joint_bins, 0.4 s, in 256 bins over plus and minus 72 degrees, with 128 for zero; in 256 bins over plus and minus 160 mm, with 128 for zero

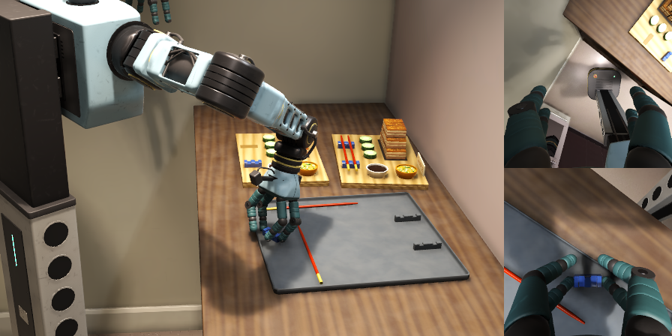R joints 51 105 -85 126 85 -77 -70, 209 -425 27, -34 -1 -94, -4 100 0, 28, tips 19 -23 130, 19 21 129, -19 27 131, -19 -28 131. L joints 148 59 -117 121 -54 97 -33, 349 218 336, 0 0 -100, 0 -100 0, 112, tips 19 66 131, 19 -66 131, -19 -66 131, -19 66 131. Torso joints 733. Base. Camera -676 -1403 789, 59 69 -43, 76 -65 2

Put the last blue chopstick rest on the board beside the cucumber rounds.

129 130 130 129 130 126 127 81 128 125 129 128 134 130 128 133 129 128 122 130 128 128 128 128 128 128 128 255 128 128 128 128 128 128 128 128 128 128 128 128 128 128 128 128
